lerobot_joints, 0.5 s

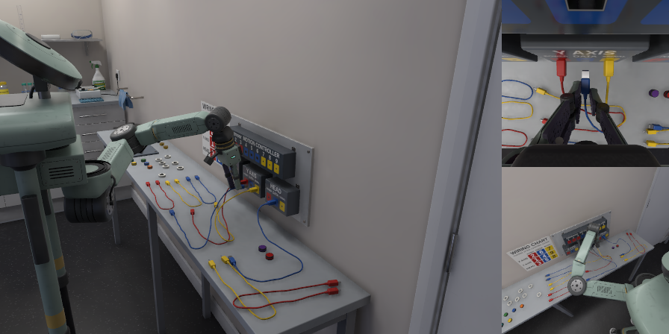R joints -69 101 69 112 83 95 130, 705 93 143, 26 2 -97, 9 -100 0, 14. Torso joints 598. Base. Camera 212 -1123 678, 39 86 -34, 91 -41 1
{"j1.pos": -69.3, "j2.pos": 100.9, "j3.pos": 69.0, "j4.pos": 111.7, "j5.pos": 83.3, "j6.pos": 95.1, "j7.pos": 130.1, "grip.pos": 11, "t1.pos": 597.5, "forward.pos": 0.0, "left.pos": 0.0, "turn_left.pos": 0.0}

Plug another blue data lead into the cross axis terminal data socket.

{"j1.pos": -67.5, "j2.pos": 101.1, "j3.pos": 70.1, "j4.pos": 108.3, "j5.pos": 84.1, "j6.pos": 94.8, "j7.pos": 131.7, "grip.pos": 0, "t1.pos": 597.5, "forward.pos": -0.1, "left.pos": 0.0, "turn_left.pos": 0.0}
